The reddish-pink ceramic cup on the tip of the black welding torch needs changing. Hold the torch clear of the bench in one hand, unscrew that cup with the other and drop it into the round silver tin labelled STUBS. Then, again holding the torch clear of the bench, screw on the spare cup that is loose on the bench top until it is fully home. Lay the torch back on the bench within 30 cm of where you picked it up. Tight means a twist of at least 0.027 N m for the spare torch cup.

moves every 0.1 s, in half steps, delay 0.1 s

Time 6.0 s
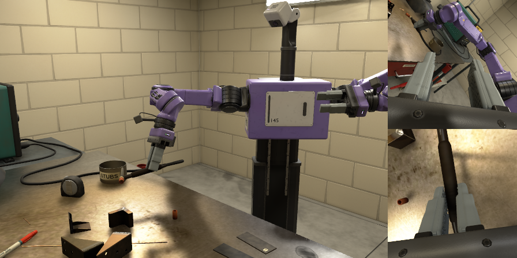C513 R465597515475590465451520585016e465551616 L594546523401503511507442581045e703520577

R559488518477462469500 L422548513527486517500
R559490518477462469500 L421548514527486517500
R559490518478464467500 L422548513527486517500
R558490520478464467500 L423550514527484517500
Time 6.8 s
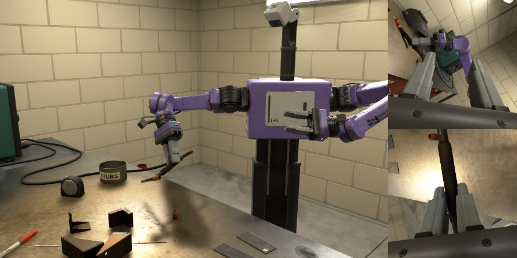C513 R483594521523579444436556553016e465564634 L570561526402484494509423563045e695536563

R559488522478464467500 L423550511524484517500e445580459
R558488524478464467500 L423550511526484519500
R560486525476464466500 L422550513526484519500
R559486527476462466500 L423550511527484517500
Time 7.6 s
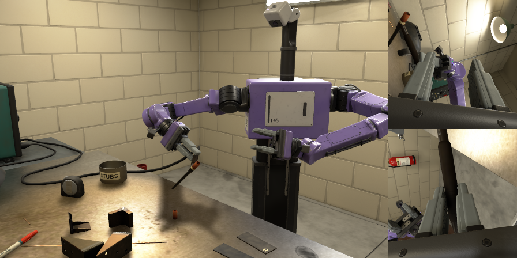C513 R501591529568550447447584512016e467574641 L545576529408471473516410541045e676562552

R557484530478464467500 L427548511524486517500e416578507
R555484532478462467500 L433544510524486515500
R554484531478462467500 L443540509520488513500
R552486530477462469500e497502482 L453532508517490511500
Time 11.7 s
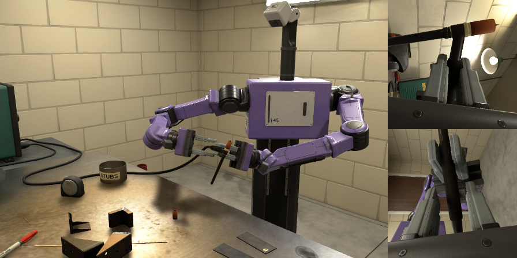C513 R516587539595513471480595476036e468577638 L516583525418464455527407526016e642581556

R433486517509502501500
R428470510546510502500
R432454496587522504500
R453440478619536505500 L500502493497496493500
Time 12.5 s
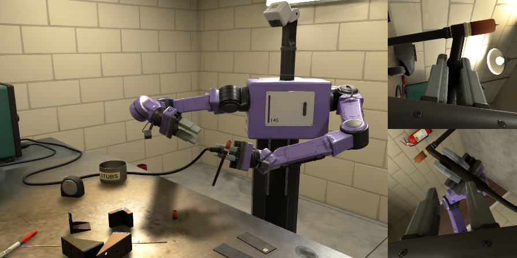C513 R502574535585543469480580556036e465567636 L516583522418467454520407530016e642579556

R516442447624596509500 L499506476486484477500e491476495
R525454445616606510500 L499506476486484477500
R533466447607612510500 L499506476486484477500
R543482446599620512500 L498508477486484477500
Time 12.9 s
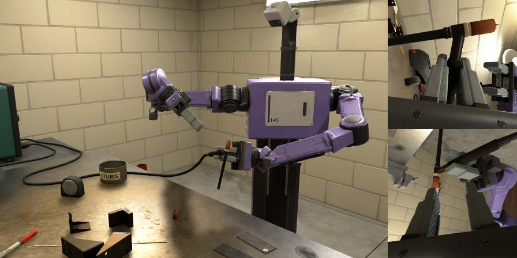C513 R504566527565569469517527595036e464555625 L516584519418473449506408538016e641576555

R550492446589628512500 L498508477486484477500
R555502445579634513500 L498506477485484479500
R558508449566634515500 L499506476485484479500
R546508460546608512500 L500504481489488484500e490498501
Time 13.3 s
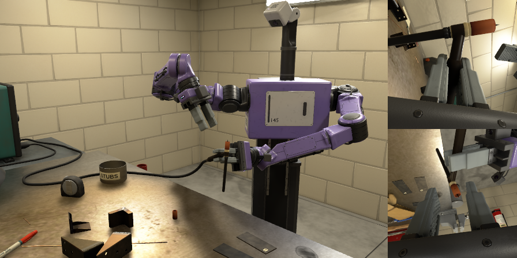C513 R512564519538588472573489567036e467542613 L515586515420479444492411544016e640573555

R530506474528574508500
R516504486514544504500
R509502494508528503500
R508502495505522503500
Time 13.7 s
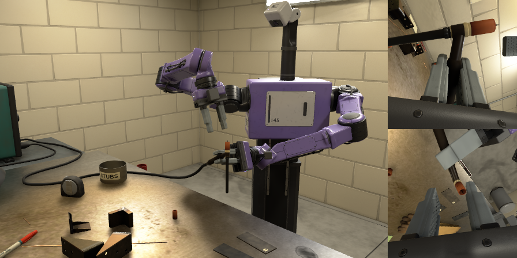C513 R517566514523594475594486530036e473533604 L515586513421482442486413547016e639573555

R509500494505522503500
R511502493505520503500
R517502492507518504500e506522468
R514502492507518504500e499564452
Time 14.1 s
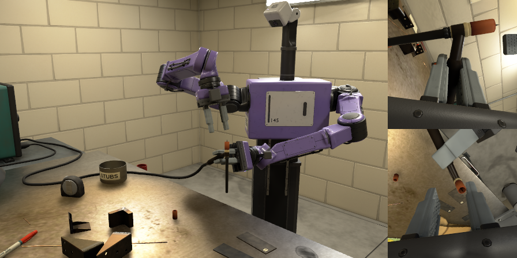C513 R518566513518595475597487519036e474531602 L515586513421482442486413547016e639573555

R509502494505520503500e497590444
R501502494503522502500e499592448
R499502494504524500500e505582454
R503500495504522500500e511564460
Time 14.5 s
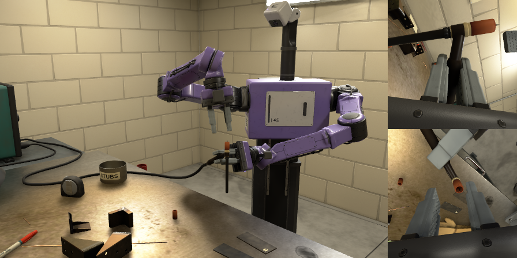C513 R520566512513596477599488509036e474541595 L515586513421482442485413547016e639573555

R506500494504522500500e516554458
R510500492506534501500e526560450
R512502488506552501500e539576437 Le500504500
R516504486510570499500e550580430 Le502504501
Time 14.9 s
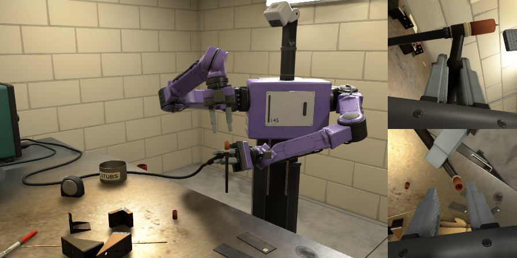C513 R521566511509597478599489494036e476550588 L515586513421482442486413547016e639573555

R517504487508572498500e550564439
R514502490507554497500e538540458
hold
hold
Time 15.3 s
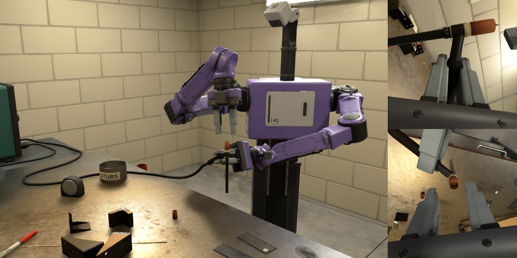C513 R523567509503598480592489462036e484561579 L515586513421482442486413547016e639573555

L499500502
hold
hold
R502516497499500502500
R503532495498500503500
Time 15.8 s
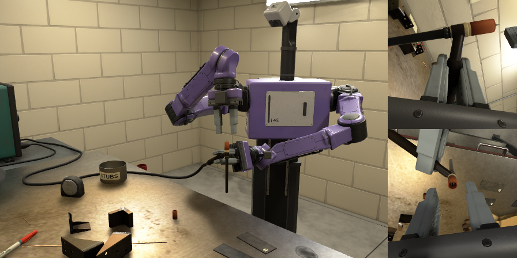C513 R523567509503598480590489459036e485561578 L515586513421482442486413547016e639574555

R504542493500502504500
R505544491500502504500
R505538491
R506532494501500503500
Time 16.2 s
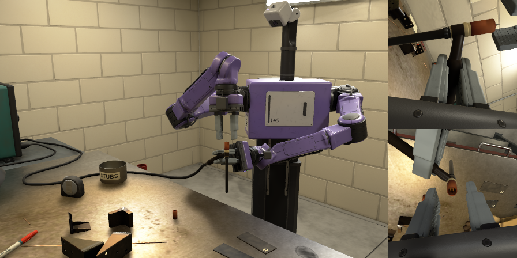C513 R523572508501598480590491458036e485565578 L515586513421482442486413547016e639574555

R505522496
hold
R500504500499500502500
hold
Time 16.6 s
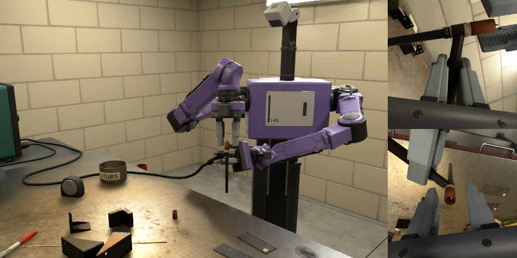C513 R524576507500598480590492458036e486568577 L515586513421482442486413547016e639573555

hold
R500500500
R500500500500500500464
hold
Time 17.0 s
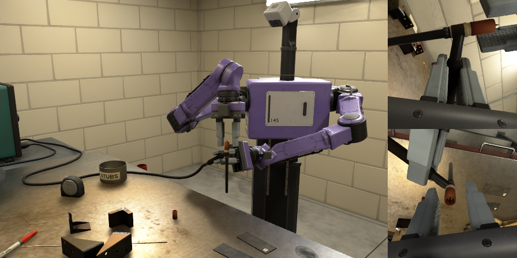C513 R524576507499598480590492458036e486569577 L515586513421482442486413547016e639574555

hold
hold
hold
hold
R501498498500456507500
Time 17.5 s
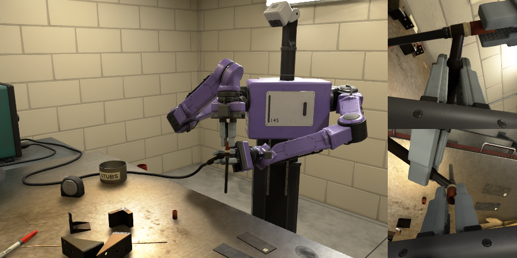C513 R524576507499598480590493458013e486568577 L515586513421482441485413547016e639573555

R501498498501410517500
R500498500500372526500e479460515
R502498501501354529500e472446523
R502498501501350529500
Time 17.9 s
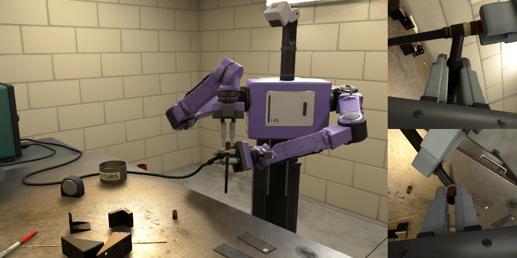C513 R524576507498598480600502501013e485566578 L515586513421482441485413547016e639573555

R502498501501348529500
R503498499501348529500
R503498499501348529500
R503498499503348530500
